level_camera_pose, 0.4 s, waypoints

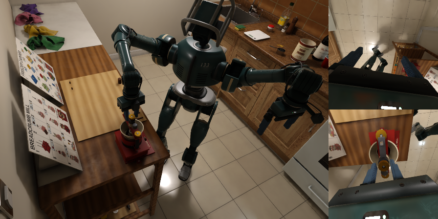R -75 738 680, 0 100 -1, 81 0 58, 37. L 453 556 503, 0 100 0, -95 0 -32, 110. Base. Camera 989, 7 71 71, 99 -10 0
R481684420500600499581500558037 L613639376500600500405500468110 B500500500

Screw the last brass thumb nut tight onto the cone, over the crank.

R481685420501600499542500591037
